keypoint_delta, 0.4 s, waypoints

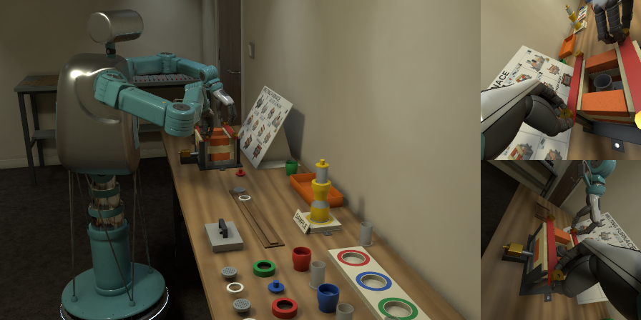R -143 553 1928, 0 100 0, 36 0 93, 19, tips 13 29 124, 21 63 125, 4 63 125. L -67 551 2145, 1 100 0, -81 1 58, 17, tips 17 -31 124, 21 -65 126, 4 -60 125. Base. Camera 699, 0 32 95, 100 1 0

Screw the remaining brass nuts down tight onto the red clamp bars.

R501499500501500515499500481t506526490i499485494m500493497 L499500498514500493482500505t499475490i499522492m500506497 B500500500
